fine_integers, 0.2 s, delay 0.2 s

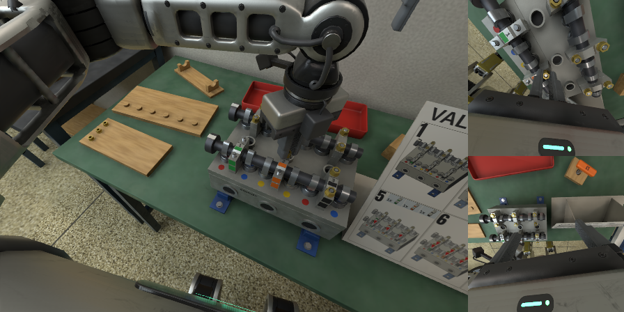R 468 -178 359, 0 0 -100, 0 -100 0, 110. L 366 -18 174, 0 0 -100, 60 -80 0, 13. Base. Head 14 53. Camera 111 18 473, 58 15 -80, 25 -97 0
46822,-17808,35859,-31415,-7,-6,11000,36581,-1787,17428,29784,9921,19,1252,0,0,0,2524,9314

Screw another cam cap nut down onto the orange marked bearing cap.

46817,-17810,35862,-31414,-6,-7,11000,36569,-1787,17450,31032,-4706,-2,849,4,1,0,2522,9307
